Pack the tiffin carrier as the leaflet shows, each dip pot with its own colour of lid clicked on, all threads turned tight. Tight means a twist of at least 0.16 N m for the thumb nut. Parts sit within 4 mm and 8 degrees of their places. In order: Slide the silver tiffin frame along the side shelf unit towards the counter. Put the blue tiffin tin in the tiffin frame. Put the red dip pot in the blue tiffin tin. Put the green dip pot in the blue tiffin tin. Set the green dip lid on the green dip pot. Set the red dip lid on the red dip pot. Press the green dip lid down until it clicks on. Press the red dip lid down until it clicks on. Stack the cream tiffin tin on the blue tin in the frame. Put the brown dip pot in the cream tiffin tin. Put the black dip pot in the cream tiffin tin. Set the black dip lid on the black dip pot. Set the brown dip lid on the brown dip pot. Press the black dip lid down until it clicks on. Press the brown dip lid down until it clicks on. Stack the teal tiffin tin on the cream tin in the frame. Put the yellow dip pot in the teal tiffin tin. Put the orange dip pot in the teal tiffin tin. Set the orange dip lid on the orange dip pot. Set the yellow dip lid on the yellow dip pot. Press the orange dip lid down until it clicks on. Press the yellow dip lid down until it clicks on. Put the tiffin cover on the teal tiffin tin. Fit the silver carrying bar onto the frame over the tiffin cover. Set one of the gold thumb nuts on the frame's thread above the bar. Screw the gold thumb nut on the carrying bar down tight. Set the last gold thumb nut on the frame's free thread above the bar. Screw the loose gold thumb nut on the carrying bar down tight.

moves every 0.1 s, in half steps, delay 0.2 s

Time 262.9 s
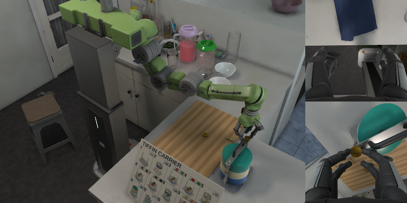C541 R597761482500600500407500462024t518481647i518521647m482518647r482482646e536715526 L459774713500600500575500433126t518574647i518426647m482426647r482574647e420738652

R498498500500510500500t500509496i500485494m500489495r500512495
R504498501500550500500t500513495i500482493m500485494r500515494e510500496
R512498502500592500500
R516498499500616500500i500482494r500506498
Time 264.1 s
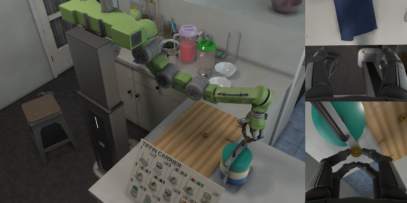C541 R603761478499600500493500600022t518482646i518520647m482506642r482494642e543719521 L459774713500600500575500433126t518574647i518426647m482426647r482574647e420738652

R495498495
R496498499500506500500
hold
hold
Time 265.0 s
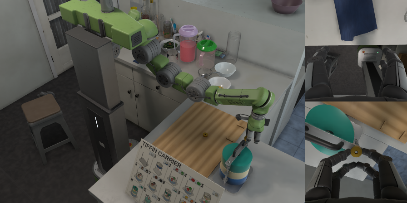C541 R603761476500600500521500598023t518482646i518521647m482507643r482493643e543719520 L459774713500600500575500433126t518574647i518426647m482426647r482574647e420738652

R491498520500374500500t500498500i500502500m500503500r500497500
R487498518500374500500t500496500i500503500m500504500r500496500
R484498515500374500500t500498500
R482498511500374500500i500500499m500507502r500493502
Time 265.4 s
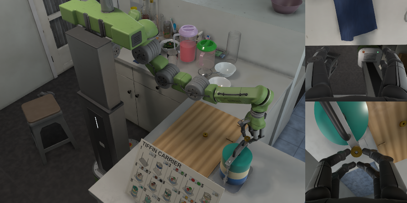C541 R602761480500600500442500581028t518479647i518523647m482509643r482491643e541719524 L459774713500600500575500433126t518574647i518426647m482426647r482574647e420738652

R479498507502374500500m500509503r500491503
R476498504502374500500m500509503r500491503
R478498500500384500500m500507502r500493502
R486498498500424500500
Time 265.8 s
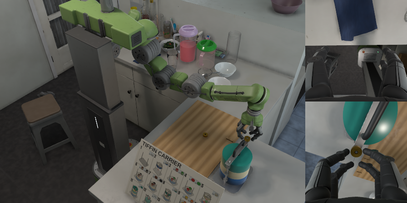C541 R599761482500600500400500505031t518477647i518524647m482517645r482483645e537716526 L459774713500600500575500433126t518574647i518426647m482426647r482574647e420738652

R493496497500470500500m500503501
R496498499r500498501
hold
hold
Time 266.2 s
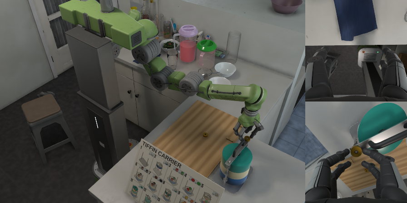C541 R597761482500600500408500461030t518477647i518523646m482522646r482478646e535715526 L459774713500600500575500433126t518574647i518426647m482426647r482574647e420738652

Rt500503500i500498500m500497500r500503500
R498498500500502500500t500505500i500495500m500495500r500505500
Rt500505500r500506500
R498498500500502500500t500501500i500495500m500495500r500505500
R498498500500502500500t500503499i500497499m500497499r500503499
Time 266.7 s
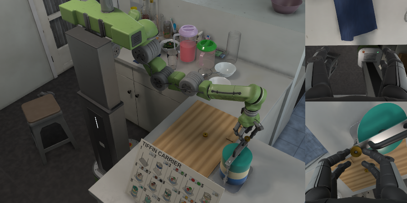C541 R597761482500600500407500462025t518480647i518521647m482520647r482480647e536715526 L459774713500600500575500433126t518574647i518426647m482426647r482574647e420738652

R498498500500510500500t500507498i500490497m500492497r500508497
R504498501500548500500t500512495i500484494m500487494r500513494
R512498502500592500500t500512495i500483493m500487494r500513494
R516498499500616500500t500513495i500482493m500490496r500510496
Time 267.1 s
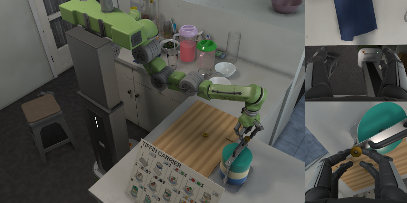C541 R597761482500600500405500468023t518481647i518520647m482514645r482487645e536716526 L459774713500600500575500433126t518574647i518426647m482426647r482574647e420738652

R515496495500624498500m500495499
R515496490500626498500i500482494
R512498486500626500500
R508496485500626500500
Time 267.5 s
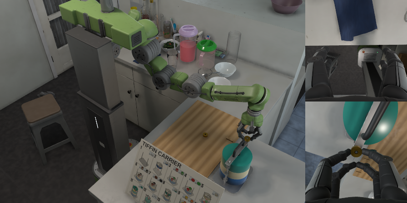C541 R600761482500600500407500537022t518482646i518520646m482506642r482494642e539718525 L459774713500600500575500433126t518574647i518426647m482426647r482574647e420738652

R503498481498626500500
R501498480498626500500
R495496481500618500500
R494496489500576498500
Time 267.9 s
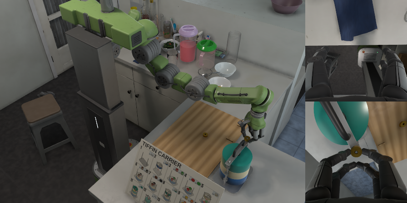C541 R603761479500600500471500596022t518482646i518520647m482506643r482494642e542719522 L459774713500600500575500433126t518574647i518426647m482426647r482574647e420738652

R495498497500530498500
hold
R496496501500500500500
Rt500509497i500486495m500496498r500504498
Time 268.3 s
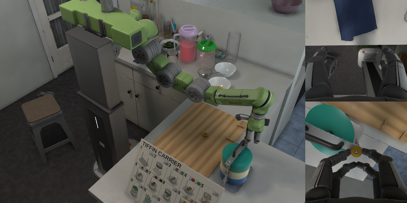C541 R603761476500600500526500596022t518482646i518520647m482506643r482494642e543720520 L459774713500600500575500433126t518574647i518426647m482426647r482574647e420738652

Rt500503499i500495498m500499499r500501499
R496498503500490500500t500499500i500501500m500501500r500499500
R497498509500450500500t500499500i500501500r500499500
R498498514500406500500t500498500i500502500m500502500r500498500
R497498519500380500500t500498500i500502500m500503500r500498500
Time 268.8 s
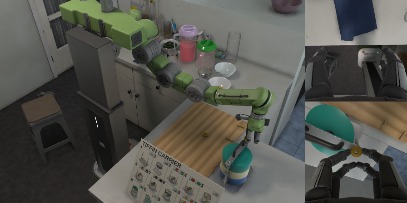C541 R603761476500600500524500597024t518481647i518521647m482507643r482493642e543720520 L459774713500600500575500433126t518574647i518426647m482426647r482574647e420738652

R491498520500374500500t500496499i500503499m500504500r500496500
R487498518500374500500t500498500i500502500m500507502r500493502
R482498515500374500500i500499500m500510503r500490503
R482498511500374500500i500499500m500510503r500490503
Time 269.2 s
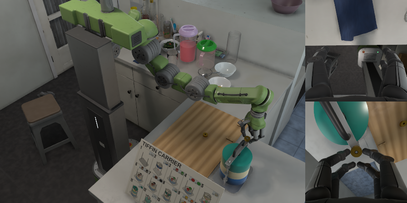C541 R602761480500600500442500581031t518478646i518524646m482510643r482490643e541719523 L459774713500600500575500433126t518574647i518426647m482426647r482574647e420738652

R479498507500374500500m500508502r500492502
R478498501500374500500
R478498500500384500500m500503501r500497501
R486498498500426500500
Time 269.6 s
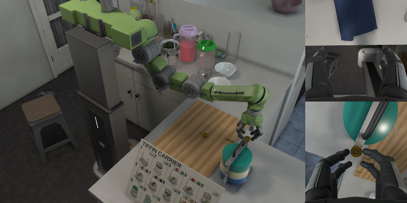C541 R599761482500600500400500505030t518477647i518523646m482521646r482479646e537717526 L459774713500600500575500433126t518574647i518426647m482426647r482574647e420738652

R492498499500470500500
Re502484498
hold
hold
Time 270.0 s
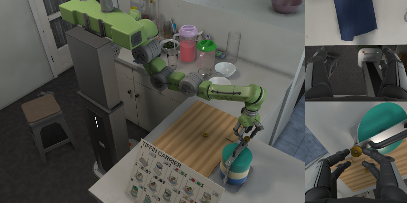C541 R597761482501600500408500461030t518477647i518523646m482523647r482478647e535716526 L459774713500600500575500433126t518574647i518426647m482426647r482574647e420738652

Rt501503500i500498500m500497500r500503500
R498498500500502500500t501505500i500495500m500495500r500505500
Rt500505500
R498498500500502500500t500505500i500495500m500495500r500505500
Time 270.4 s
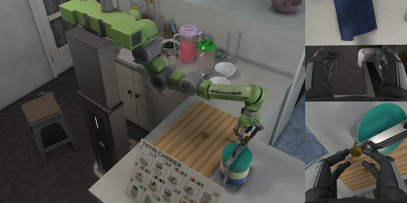C541 R597761482500600500408500462026t519480647i518522646m482521647r482479647e535715526 L459774713500600500575500433126t518574647i518426647m482426647r482574647e420738652

Rt500503499i500496499m500497499r500503499
R498498500502510500500t500507497i500490496m500492497r500508497
R504498501502550500500t500511495i500483493m500487494r500513494
R510498500500592500500t500512495i500483493m500487494r500513494
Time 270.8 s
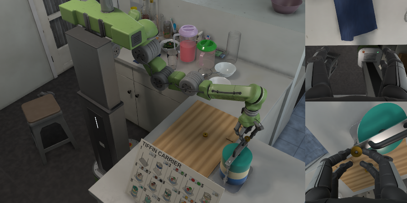C541 R597761482500600500406500465024t518481647i518521647m482515646r482485646e536715526 L459774713500600500575500433126t518574647i518426647m482426647r482574647e420738652

R516498499498616500500t500513495i500483494m500490496r500510496
R515498495498622500500m500495499r500505499
R515496492500626498500t500512496
R512496486500626498500
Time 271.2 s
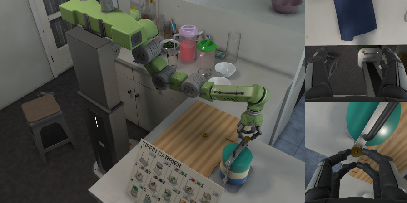C541 R600762482500600500404500526022t518482646i518520646m482506642r482494642e538717525 L459774713500600500575500433126t518574647i518426647m482426647r482574647e420738652

R508496485500626498500
R505498481500626500500
R501498480500626500500
R495496483500618500500
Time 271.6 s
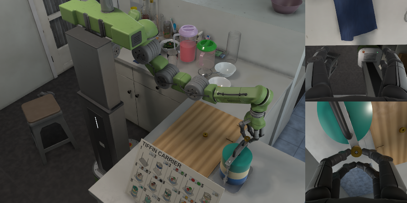C541 R603762479500600500460500592022t518482647i518520646m482506643r482494643e542719523 L459774713500600500575500433126t518574647i518426647m482426647r482574647e420738652

R494498489498576500500
R495498495500532500500
hold
hold
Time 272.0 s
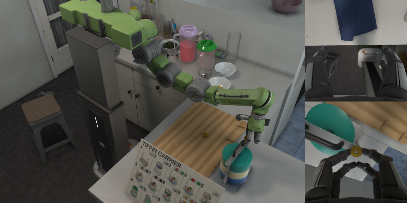C541 R603761476499600500525500597022t518482647i518520646m482506643r482494643e543720520 L459774713500600500575500433126t518574647i518426647m482426647r482574647e420738652

Rt501509497i499486496m500497499r500503499
R496498503500492500500t500503499i500495499m500499500r500501500
R497498509500456500500t500499500i500501500m500501500r500499500
R498498514500418500500t500499500i500501500m500501500r500499500
